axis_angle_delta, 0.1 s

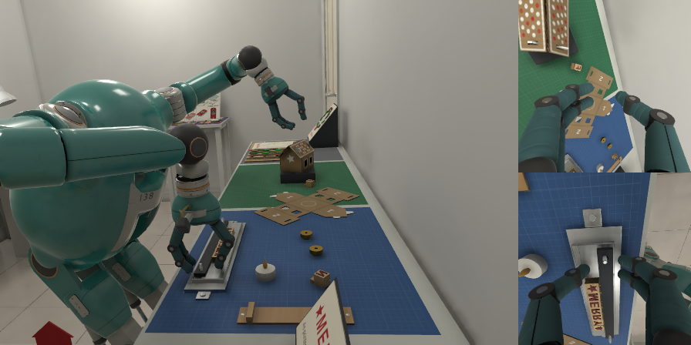R 400 -272 33, -2 7 -100, -99 -17 0, 40, tips 0 -30 145, 12 27 147, -12 27 147. L 495 278 227, 56 5 -83, 82 -19 54, 32, tips 0 25 146, 12 -24 147, -12 -24 147. Base. Camera 691 -855 379, -27 93 -26, 96 26 -6

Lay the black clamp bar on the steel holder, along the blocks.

right position: 0.0 0.0 0.8; rotation: -0.70 0.10 0.71 0.7; gripper: 4.4; thumb: 0.0 -0.5 0.1; index: 0.0 0.0 0.0; middle: 0.0 0.0 0.0
left position: 0.0 0.0 0.0; gripper: 3.2; thumb: 0.0 0.0 0.0; index: 0.0 0.0 0.0; middle: 0.0 0.0 0.0
